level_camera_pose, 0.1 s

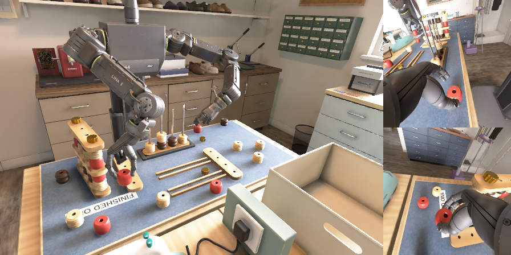R -169 400 493, 17 92 -35, -98 17 -2, 31, tips 12 15 104, 21 58 105, 5 60 105, -8 35 47, -18 35 43. L 63 453 976, -41 87 28, 57 0 82, 52, tips 13 -7 104, 20 -71 105, 5 -71 105, -9 -34 55, -18 -33 50. Base. Camera 526, 2 45 89, 100 -5 0
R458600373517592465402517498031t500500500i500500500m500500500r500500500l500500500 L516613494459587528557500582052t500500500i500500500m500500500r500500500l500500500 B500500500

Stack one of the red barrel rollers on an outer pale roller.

R458600373517592465402517498016t501521495i498489497m501490497 L515619495459587528557500582043t500495500i500505500m500505500r500500499l501500499
